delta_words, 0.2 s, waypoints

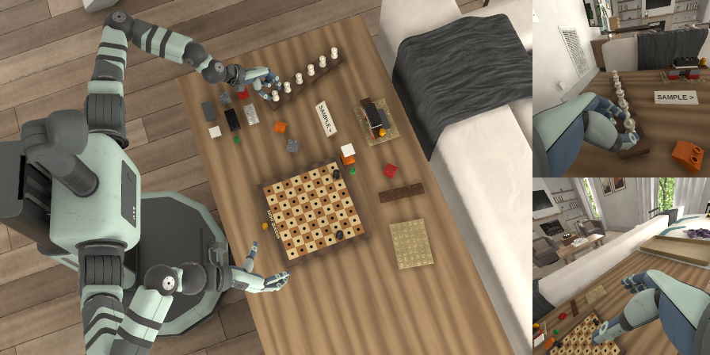R -133 1524 315, 52 52 68, 71 19 -68, 81, tips 13 -10 103, 18 89 104, 3 90 105, -11 90 102. L -149 1813 882, 49 75 -43, -66 0 -75, 18, tips 13 -18 104, 13 -60 105, 5 -37 62, -9 -34 55. Base. Camera 1868, -9 94 32, 100 9 0

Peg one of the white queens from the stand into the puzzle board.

R tipaway 0 L right 1 down 1 near 2 close 1t500500500i500502500m500500500r500500500 B500500500
